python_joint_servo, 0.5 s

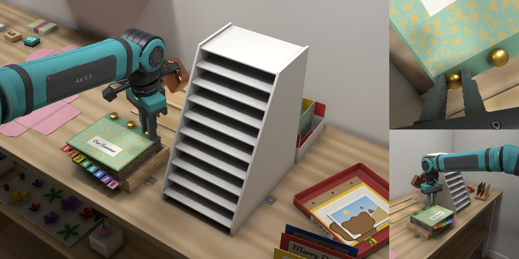R joints 11 18 84 0 78 17, 821 -142 96, 0 0 -100, 46 89 0, 20. Base. Camera -3 -709 884, 69 37 -62, 46 -89 -2
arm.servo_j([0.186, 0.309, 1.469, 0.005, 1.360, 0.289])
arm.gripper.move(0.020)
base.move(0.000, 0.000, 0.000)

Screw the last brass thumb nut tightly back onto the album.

arm.servo_j([0.185, 0.311, 1.467, 0.003, 1.363, -0.062])
arm.gripper.move(0.035)
